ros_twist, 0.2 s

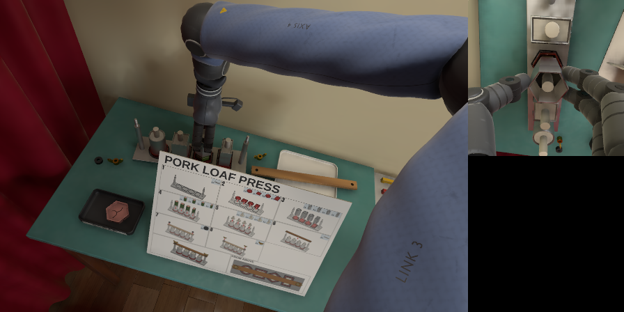R 778 -117 942, 0 0 -100, -100 -6 0, 42, tips 0 -33 176, 15 31 178, -15 32 178. Base. Camera 284 -190 1608, 56 -2 -83, 16 -98 13

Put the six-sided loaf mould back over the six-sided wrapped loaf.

twist: {linear: {x: 0.003, y: 0.001, z: -0.026}, angular: {x: 0.00, y: 0.00, z: 0.00}}
gripper: {position: 0.027}
thumb: {thumb_x: 0.000, thumb_y: 0.000, thumb_z: 0.000}
index: {index_x: 0.000, index_y: 0.000, index_z: 0.000}
middle: {middle_x: 0.000, middle_y: 0.000, middle_z: 0.000}
cmd_vel: {linear: {x: 0.000, y: 0.000}, angular: {z: 0.00}}
